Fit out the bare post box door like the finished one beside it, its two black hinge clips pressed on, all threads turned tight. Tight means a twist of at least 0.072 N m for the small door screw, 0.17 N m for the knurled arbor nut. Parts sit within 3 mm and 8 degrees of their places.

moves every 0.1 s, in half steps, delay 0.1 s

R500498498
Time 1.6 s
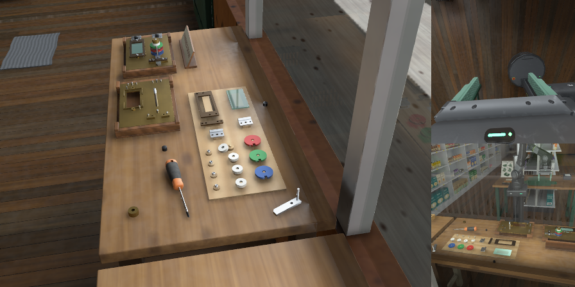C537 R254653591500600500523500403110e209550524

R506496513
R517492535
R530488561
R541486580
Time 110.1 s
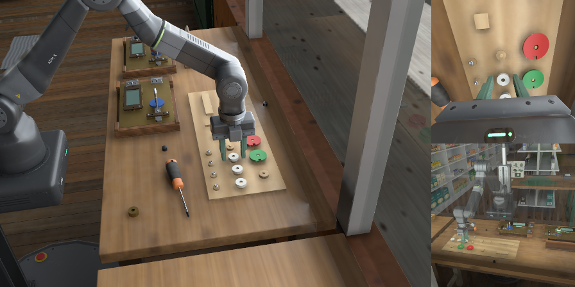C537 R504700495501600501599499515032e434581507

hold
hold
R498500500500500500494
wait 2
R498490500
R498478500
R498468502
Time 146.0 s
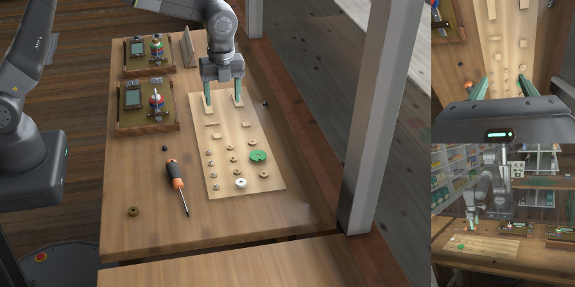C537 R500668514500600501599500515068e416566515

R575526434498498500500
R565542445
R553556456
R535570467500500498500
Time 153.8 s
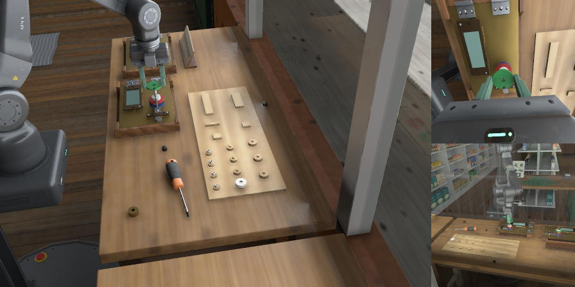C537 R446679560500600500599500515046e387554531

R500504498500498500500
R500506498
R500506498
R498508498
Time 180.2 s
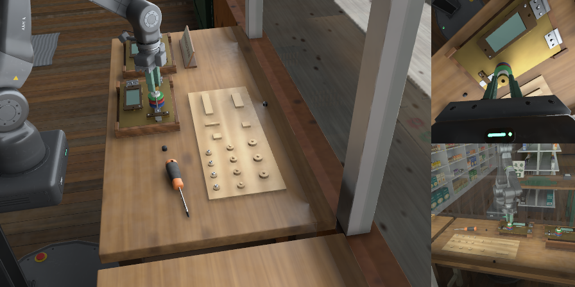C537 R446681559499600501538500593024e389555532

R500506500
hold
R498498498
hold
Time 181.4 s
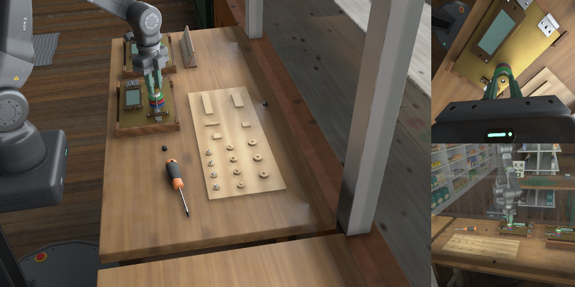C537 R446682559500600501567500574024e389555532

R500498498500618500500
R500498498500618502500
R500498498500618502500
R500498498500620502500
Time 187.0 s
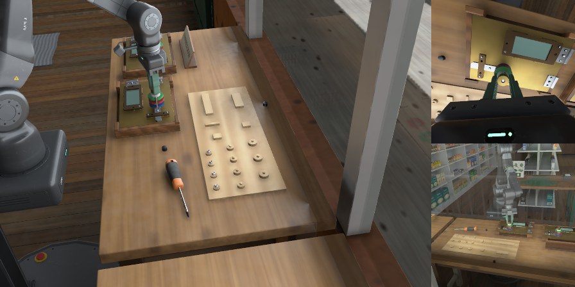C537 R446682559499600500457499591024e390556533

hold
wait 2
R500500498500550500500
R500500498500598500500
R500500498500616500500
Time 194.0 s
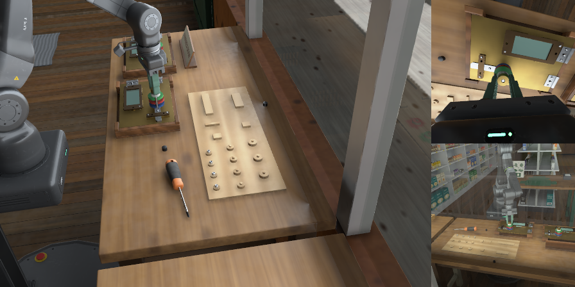C537 R446683559500600500459500591024e390556533

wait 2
R498500498500548500500
R498500498500596500500
R498500498500616500500
R498500498500618500500
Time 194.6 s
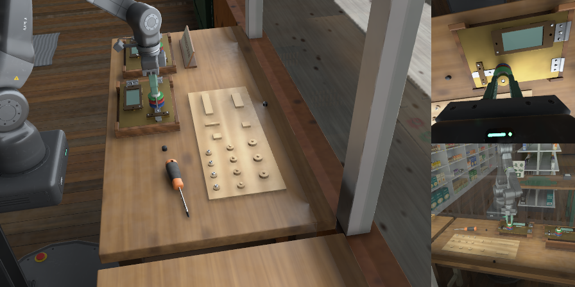C537 R446683559500600500503500600024e390556533

R498500498500616502500
R498500498500616502500
R498500498500618500500
R498500498500618500500
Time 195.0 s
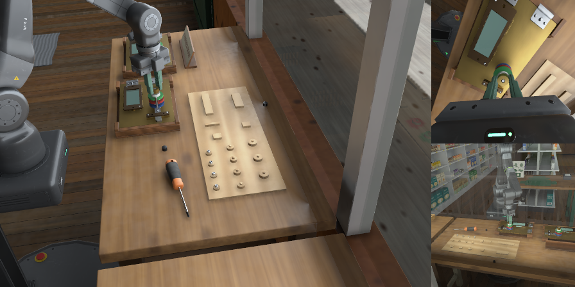C537 R446683559500600501578500562024e390556533

R498500498500618502500
R498500498500616502500
R498500500500616502500
R500500500500618502500
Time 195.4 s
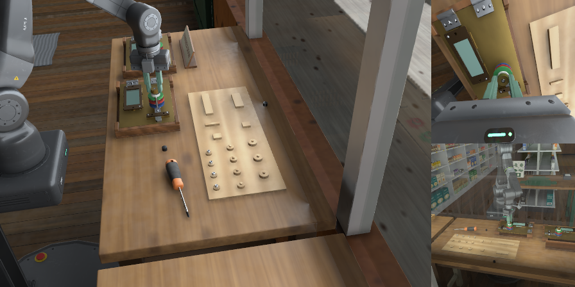C537 R446683559500600500598500480024e390556533

R500500498500618502500
R500500498500618500500
R500500498500618500500
R500500498500616500500
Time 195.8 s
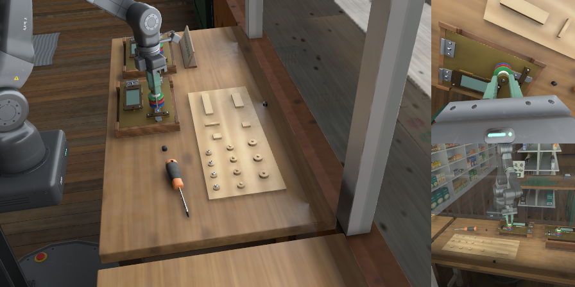C537 R446683559500600500547500412024e390556533

R500500498500616500500
R500500498500618500500
R500500498500618500500
R500500498500616500500
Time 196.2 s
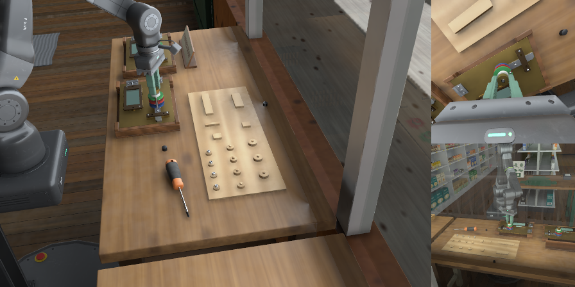C537 R446683559500600500462500407024e390556533

R500500498500616500500
R500500498500618500500
R500500498500618500500
R498500498500618500500
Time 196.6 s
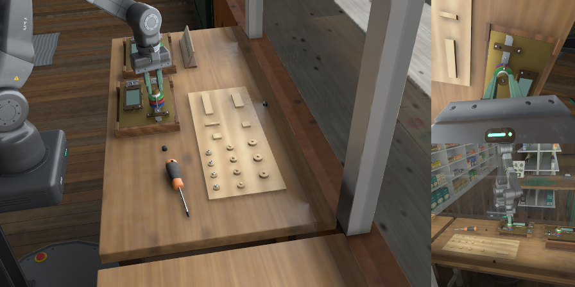C537 R446683559500600500405500469024e390556533

R498500498500618500500
R498500498500610500500
R498500498502580500500
R498500498502546500510
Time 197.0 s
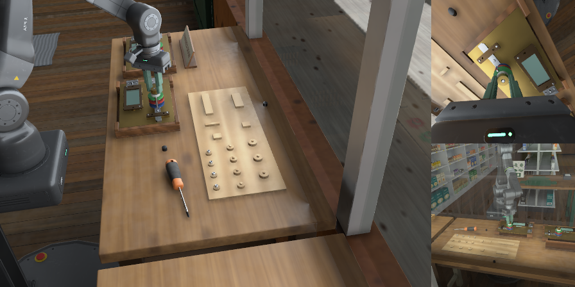C537 R446683559500600500413500549024e390556533

R498500498500520500507
hold
hold
R500500498500492500500
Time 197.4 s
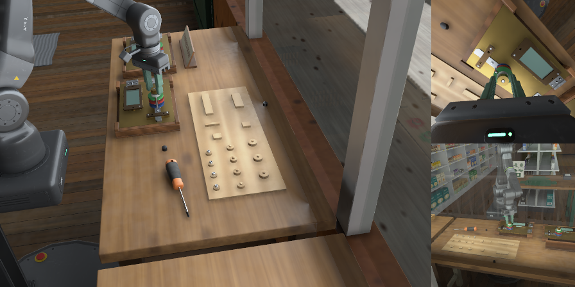C537 R446683559500600500420500561031e390556533

R500498500500450500500
R498498500500408500500
R498498498500388500500
R498498498500382500500
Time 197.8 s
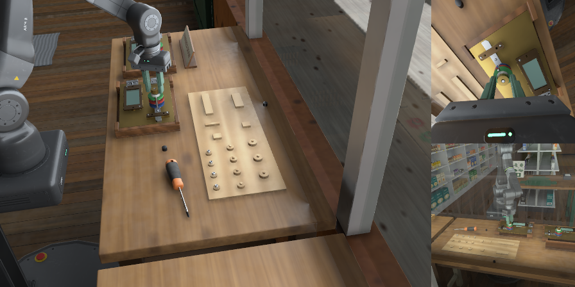C537 R446683559500600500402500519031e390556533

R500498500500382500500
R500500500502382500500
R498500498502384500500
R498498498500384498500
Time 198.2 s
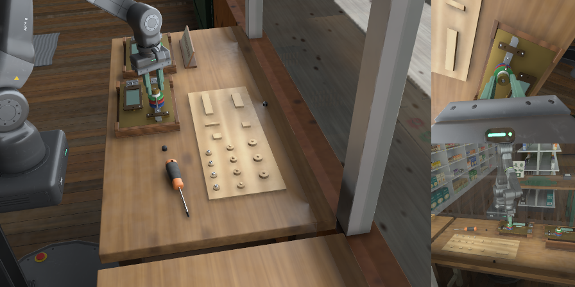C537 R446683560500600501423500436031e390556533

R498498498500382498500
R498500498500382500500
R498500498500384500500
R500498500500384500500
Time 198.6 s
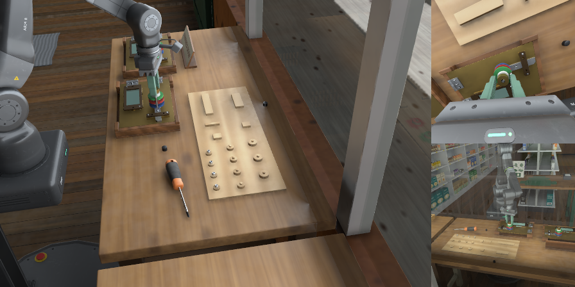C537 R446683559500600500499500400031e390556533

R498498500500382500500
R498498498500382498500
R498498498500382498500
R498498498500382500500
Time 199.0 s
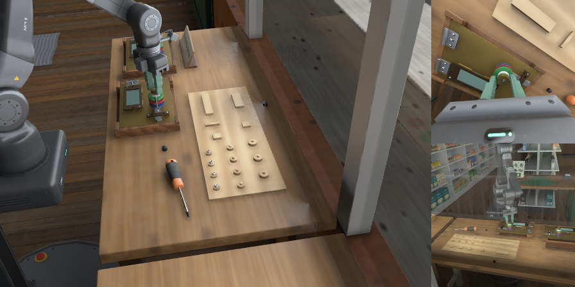C537 R446683559500600501576500435031e390556533

R498500498500384500500
R500500498500384500500
R500500498500382498500
R500498500500382498500
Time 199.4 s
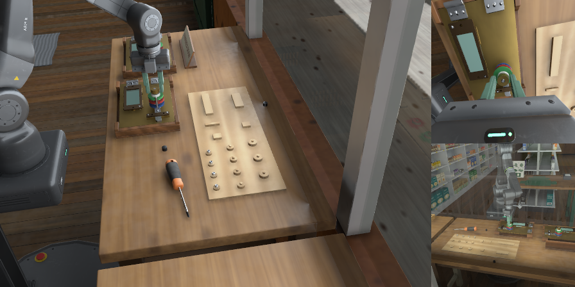C537 R446683559500600500599500517031e390556533

R498498500500384500500
R498498498500384500500
R498500498500382500500
R498498498500382498500
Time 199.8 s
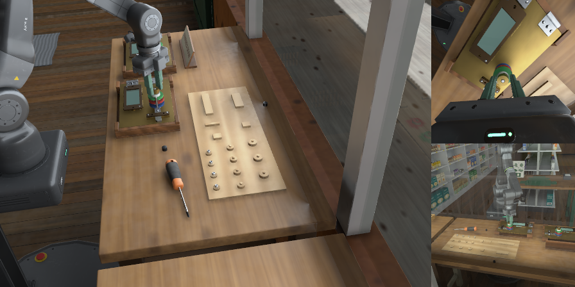C537 R446683559500600500550500587031e390556533

R498498500502382500500
R498498500502390500500
R500500498500420500500
R498500498500454498482
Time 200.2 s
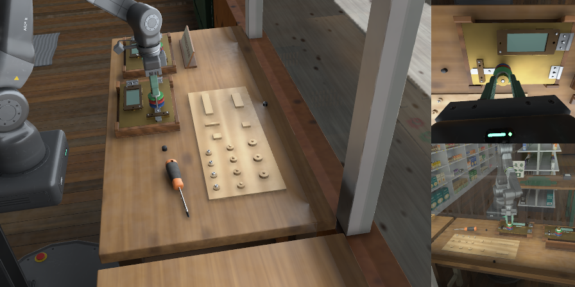C537 R446683560500600500471499596031e390556533

R498498498500480500500
R498498498
hold
hold
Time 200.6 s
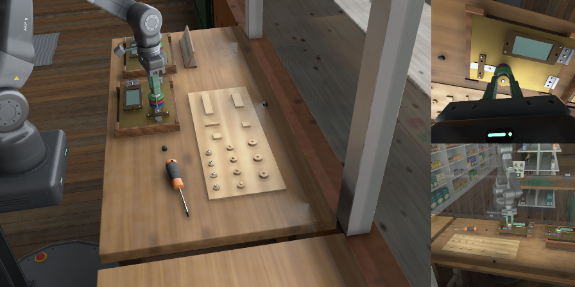C537 R446683559499600500457500590024e390556533

hold
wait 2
R498500498500550500500
R498500498500598500500
R498500498500616500500
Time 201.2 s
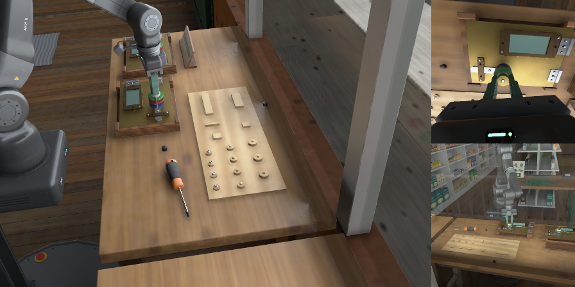C537 R446683559500600500481500598024e390556533

R498500498500616500500
R498500498500616500500
R498500498500618500500
R498500498500618500500
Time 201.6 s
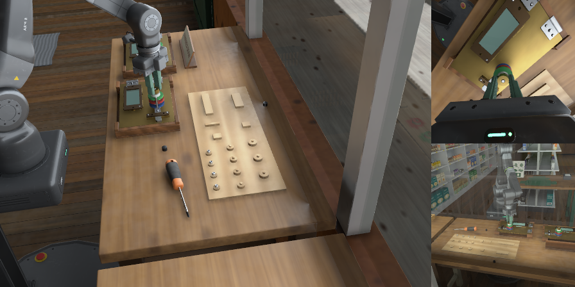C537 R446683559500600501563500578024e390556533

R498500498500618500500
R498500498500618502500
R498500498500616502500
R498500498500616502500
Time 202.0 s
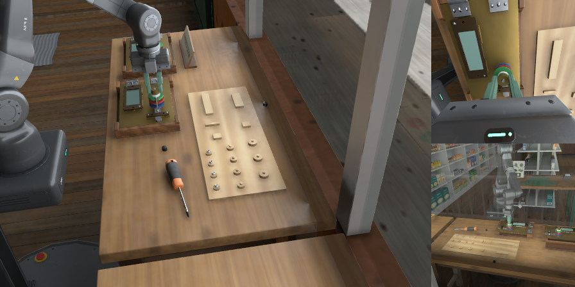C537 R446683559500600500600500501024e390556533

R498500500500618502500
R498500500500618502500
R500500498500618502500
R500500498500618500500
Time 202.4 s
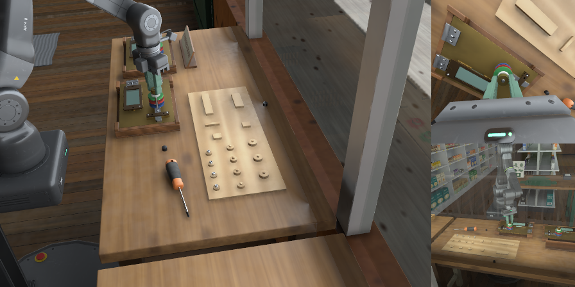C537 R446683559500600500565500424024e390556533

R500500498500618500500
R500500498500618500500
R500500498500616500500
R500500498500616500500
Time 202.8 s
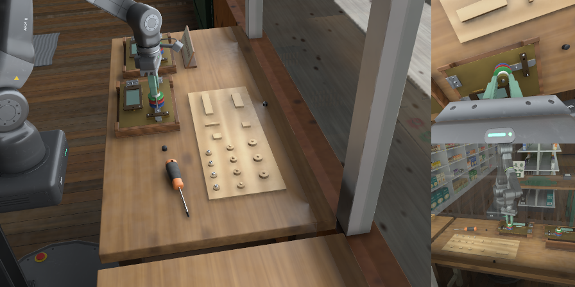C537 R446683559500600500483500401024e390556533

R498500498500618500500
R498500498500618500500
R498500498500618500500
R498500498500618500500
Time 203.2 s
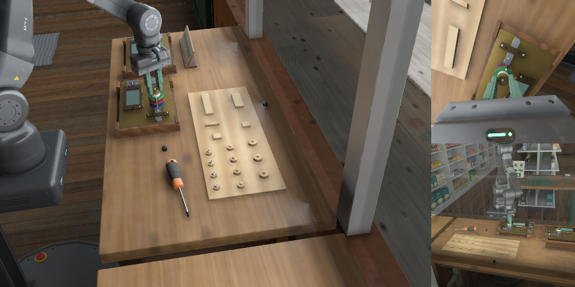C537 R446683559500600500414500450024e390556533

R498500498500616500500
R498500498500616500500
R498500498500612500500
R498500498500582500500
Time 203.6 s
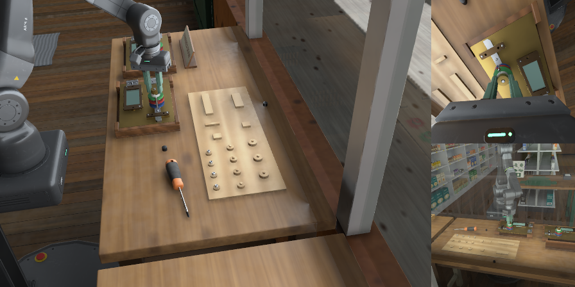C537 R446683559500600500406500533024e390556533

R498500498500546500510
R498500498500520500507
hold
hold
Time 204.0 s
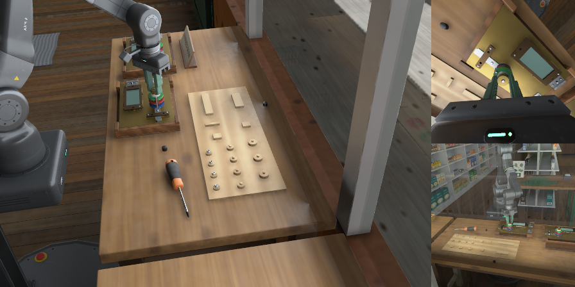C537 R446683559500600500421500561024e390556533

hold
R500498500
R500498500500492500500
R498498500500450500500
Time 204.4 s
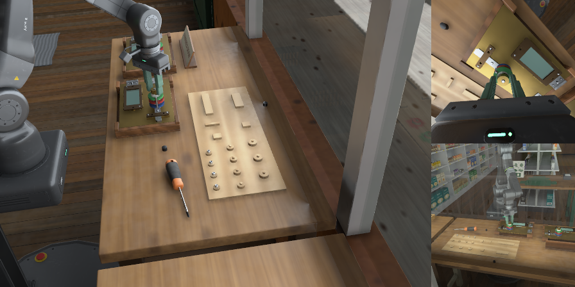C537 R446683559500600500420500560031e390556533

R498498498502408500500
R498498498502388500500
R500500498500382500500
R500500498500382498500
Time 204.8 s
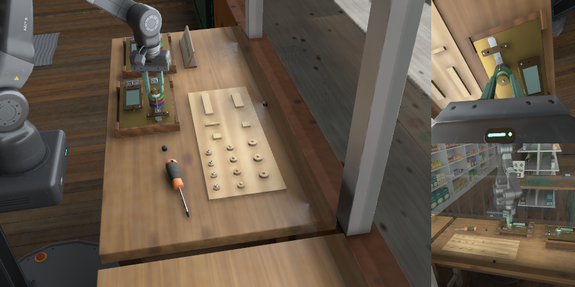C537 R446683559500600501400500497031e390556533

R498498500500382498500
R498498498500384500500
R498500498500384500500
R500500498500382500500
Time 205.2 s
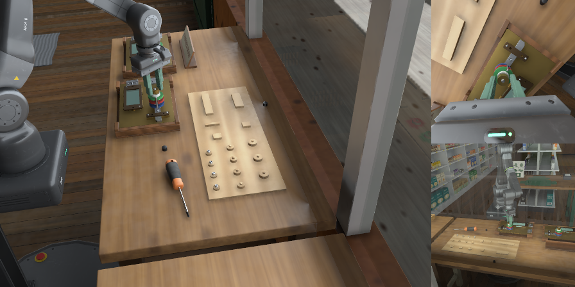C537 R446684559500600500438500422031e390556533

R498498500500382500500
R498498500500382500500
R498498498500384498500
R498498498500384498500
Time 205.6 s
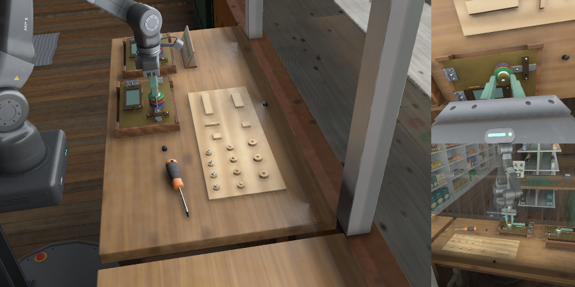C537 R446683560500600500521500402031e390556533

R498500498500382500500
R498500498500382500500
R500498498500384500500
R498498500500384500500
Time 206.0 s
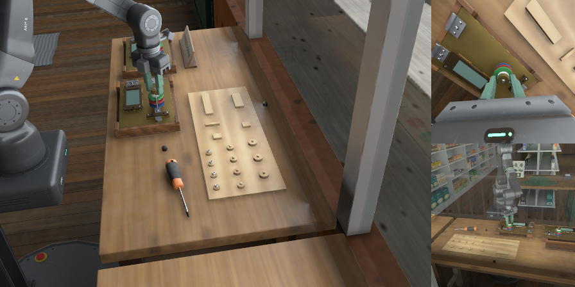C537 R446684559500600500588500453031e390556533

R498500500500382500500
R498500498500382498500
R500498498500382498500
R498498498500382500500
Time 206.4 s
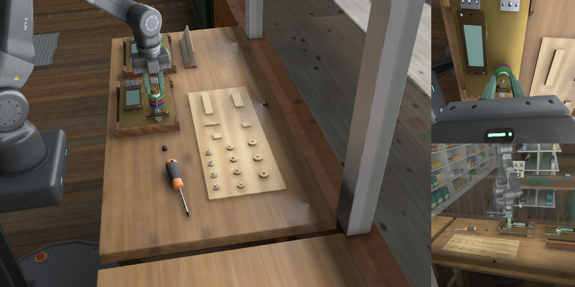C537 R446684559500600500593500538031e390556533

R498498500500384500500
R500498500502384500500
R500498498502382500500
R498500498500382498500
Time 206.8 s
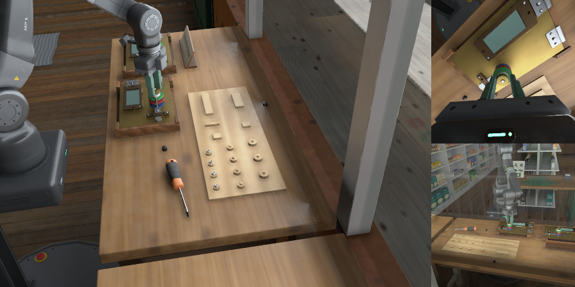C537 R446683560499600501530500595031e390556533

R498500498500390498500
R498498498500420500500
R498498498500454500482
R498500500500480500500
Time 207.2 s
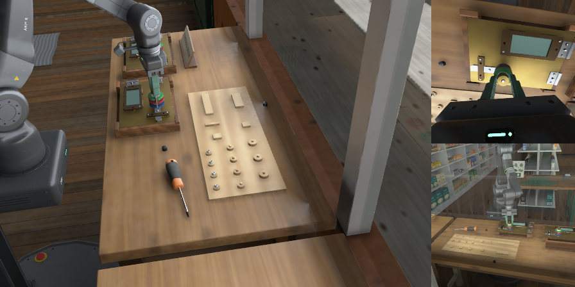C537 R446683559500600500462500593031e390556533

hold
hold
R500498498
hold
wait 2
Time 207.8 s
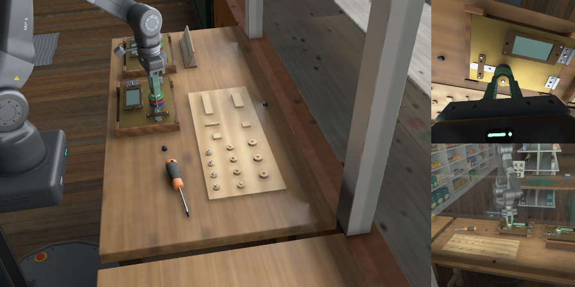C537 R446684559500600500458500591024e390556533

R500498498502550500500
R500498498500598500500
R500498498500616500500
R500498498500616500500
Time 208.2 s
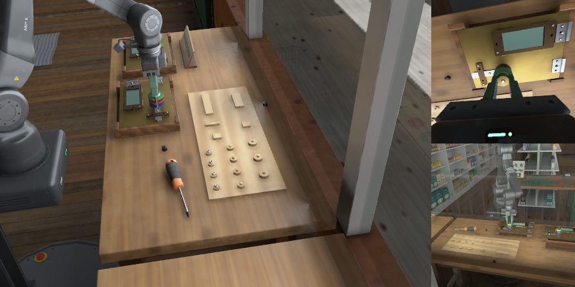C537 R446684559499600500502500600024e390556533

R500498498500618500500
R500498498500618500500
R498498498500618500500
R498498498500618500500
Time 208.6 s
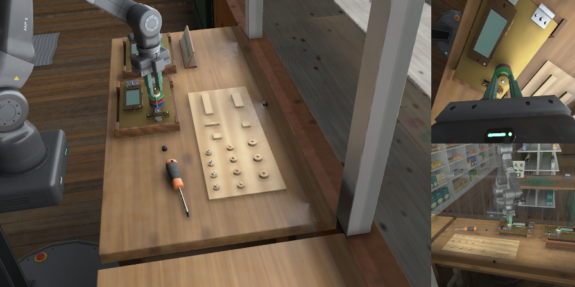C537 R446684559500600501578500562024e390556533

R498498498500616502500
R500498498500616502500
R500498498500618502500
R500498498500618502500
